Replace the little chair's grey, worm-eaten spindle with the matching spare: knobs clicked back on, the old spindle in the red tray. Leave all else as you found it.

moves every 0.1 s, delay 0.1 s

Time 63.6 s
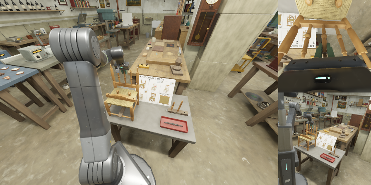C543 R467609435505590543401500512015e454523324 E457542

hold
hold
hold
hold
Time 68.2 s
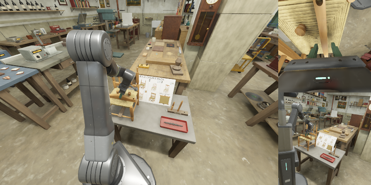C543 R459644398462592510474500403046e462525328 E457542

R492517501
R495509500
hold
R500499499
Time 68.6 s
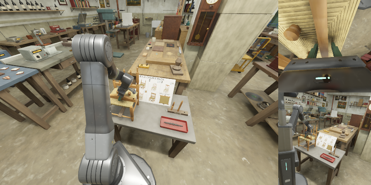C543 R456652399462592509475500403046e461528333 E457542

R500499499500500500460
R500499499500500500460
R500499499500500500460
hold
R500500499500500500463
hold
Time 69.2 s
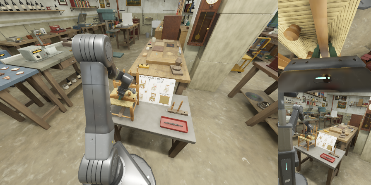C543 R456651399462592509475500403022e461528333 E457542

hold
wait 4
R500485500
R500470501
R501458504
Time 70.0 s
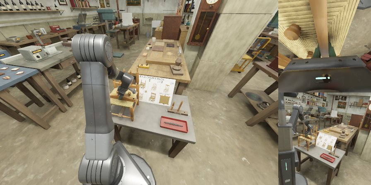C543 R456647399462592509475500403022e460525329 E457542

R502453509
R504451514
R504452517
R504453520
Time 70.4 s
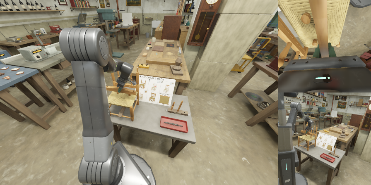C543 R457630403462592509475500403022e460522323 E457542

R505454521
R505455522
R505456523
R505456524
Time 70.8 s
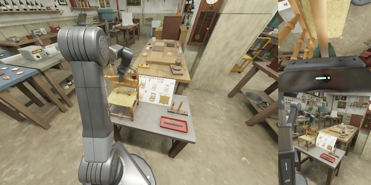C543 R459607414462592509475499403022e461522324 E457542

R506457524
R506461524
R505465524501501500500
R505472521
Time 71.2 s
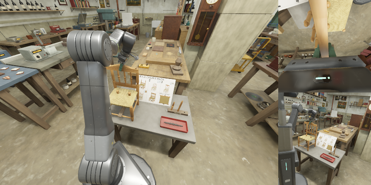C543 R462591424462592509475499403022e462525329 E457542

R504479517500500500500
R503486511
R501492506
R500496502
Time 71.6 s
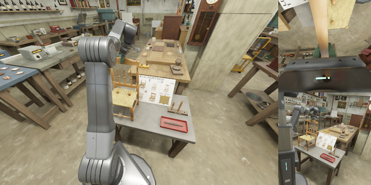C543 R464582432463592509475499403022e463530336 E457542

R500498501
hold
hold
R500498498
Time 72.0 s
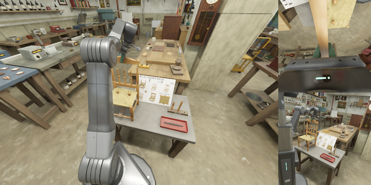C543 R464581434463592509475500403022e463531337 E457542

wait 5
R501508498
R502517497501500500500
R502518497
R501514498
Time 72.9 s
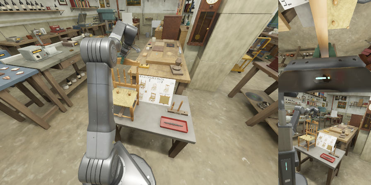C543 R465586433462592510475500403022e463531336 E457542

R500513498
R500513498
R500513498
R500513499
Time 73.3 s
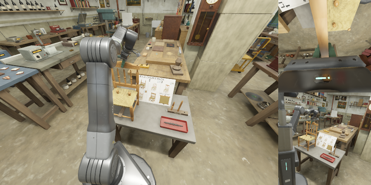C543 R465592433463592510475500403022e463531337 E457542

R500513499
R500512498
R500507498
hold
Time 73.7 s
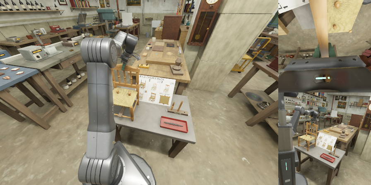C543 R465598433463592510475500403022e463531337 E457542

hold
R500501499500500500524
hold
hold
hold
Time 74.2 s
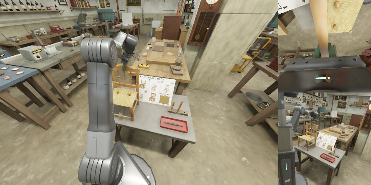C543 R465598433463592510475500403032e463531338 E457542

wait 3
R500499498
hold
hold
R506484497
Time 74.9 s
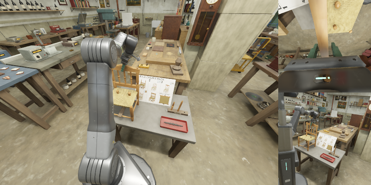C543 R465599433463592510475500403046e463531337 E457542

R511468495500501500503
R513458491500502500500
R508457487500505500500
R491472482500511500500
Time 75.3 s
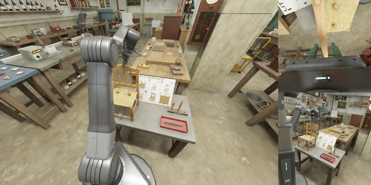C543 R469587431463592511473500404046e465530335 E457542

R474490477501516500500
R468501476501518500500
R471506478500518501500
R478515483500518501500
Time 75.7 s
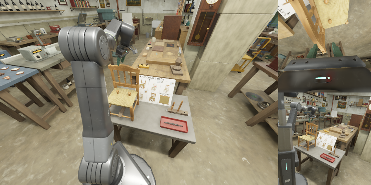C543 R460580423466592519453501412049e460521320 E457542

R484523488501519500500
R489529491501519500500
R490531492500518500500
R492534494500518500500
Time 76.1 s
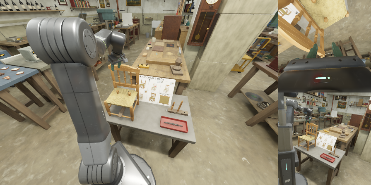C543 R452592417473592530427501432049e456516310 E457542

R494536495501519500500
R495537495501519500500
R496537495501518501500
R496539496501518501500
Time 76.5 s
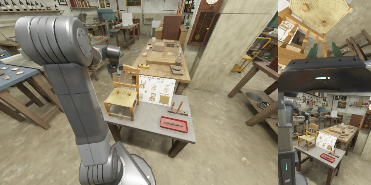C543 R449609416482591537411501455049e453516310 E457542

R497540496500519500500
R497539496500518500500
R498537497501517500500
R499531497501515500500
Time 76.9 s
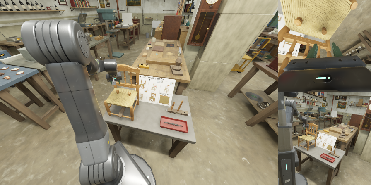C543 R448624415492591540402500478049e450518314 E457542

R499525497501512500500
R499517498501508500500
R499510498500505500500
R500505499
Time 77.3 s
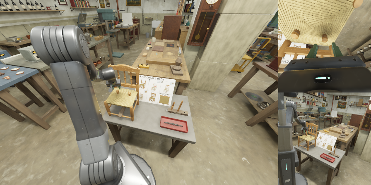C543 R448636414499591542400501497049e447521320 E457542

R500502499500501500500
hold
R500499498
hold
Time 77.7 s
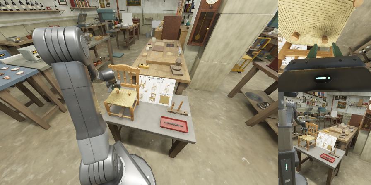C543 R448638414500591542400501499049e447522322 E457542

hold
R500508503
R500517507
R500522510500500501500
R499522510
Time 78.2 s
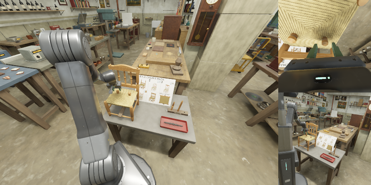C543 R448644417500591542400500499049e446525327 E457542

R499520509
R500516507
R500508503
hold
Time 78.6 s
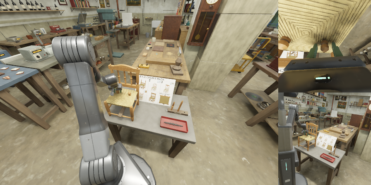C543 R448651420499591542400500499049e445529334 E457542

hold
R500499499500500500460
R500499499500500500460
R500499499500500500460
hold
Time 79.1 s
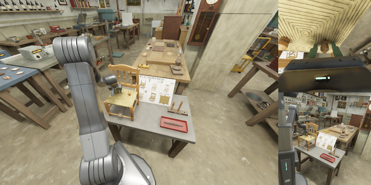C543 R448651420499591542400500499049e445529334 E457542

R500499499501500500470
hold
R500499498500500500500
hold
